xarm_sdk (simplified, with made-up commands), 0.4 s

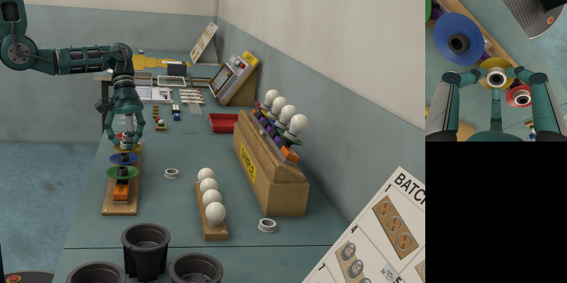R 369 75 878, 3 0 -100, -43 90 -1, 41, tips 0 -29 152, 25 14 152, -25 14 152. Base. Camera 643 -1067 1318, -2 94 -34, 100 5 7
arm.set_servo_cartesian([369.0, 74.8, 878.4, -179.2, 1.6, -154.7])
arm.set_gripper_position(235)
arm.move_thumb(0.0, -28.8, 152.0)
arm.move_index(24.6, 14.2, 152.2)
arm.move_middle(-25.0, 14.4, 152.2)
base.move(0.0, 0.0, 0.0)

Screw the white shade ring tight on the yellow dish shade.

arm.set_servo_cartesian([374.9, 74.9, 880.8, -177.4, 4.7, -154.8])
arm.set_gripper_position(363)
arm.move_thumb(0.0, -39.4, 152.0)
arm.move_index(34.3, 20.1, 152.2)
arm.move_middle(-34.7, 20.2, 152.2)
base.move(0.1, 0.0, 0.0)
